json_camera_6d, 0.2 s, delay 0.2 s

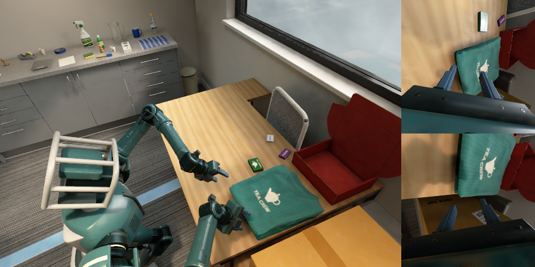R 165 338 891, 64 39 66, 49 -87 4, 54. L 91 199 1047, 66 41 63, 75 -43 -51, 54. Base. Camera 1820, -8 -74 -67
{"right": {"position": [0.165, 0.338, 0.891], "rotation": [-0.590, -0.302, 0.749, 0.491, -0.870, 0.036], "gripper": 0.054}, "left": {"position": [0.091, 0.199, 1.047], "rotation": [-0.060, -0.806, 0.589, 0.747, -0.428, -0.509], "gripper": 0.054}, "base": [0.000, 0.000, 0.000]}

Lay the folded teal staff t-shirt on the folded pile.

{"right": {"position": [0.158, 0.311, 0.870], "rotation": [-0.699, -0.118, 0.705, 0.412, -0.872, 0.263], "gripper": 0.063}, "left": {"position": [0.085, 0.169, 1.030], "rotation": [0.142, -0.856, 0.497, 0.795, -0.201, -0.573], "gripper": 0.063}, "base": [0.000, 0.000, 0.000]}
